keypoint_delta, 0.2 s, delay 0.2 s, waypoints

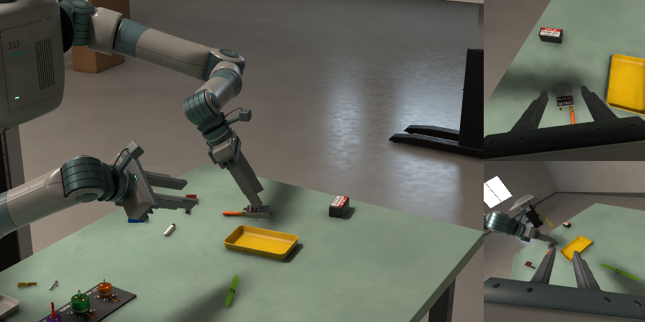R -124 669 1514, 65 41 64, 41 52 -75, 40. L 29 803 1808, 50 87 -3, -5 -1 -100, 78. Camera 857, 0 37 93, 100 1 0

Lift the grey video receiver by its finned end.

R500501500501499500501499500 L518533501499501501501499501
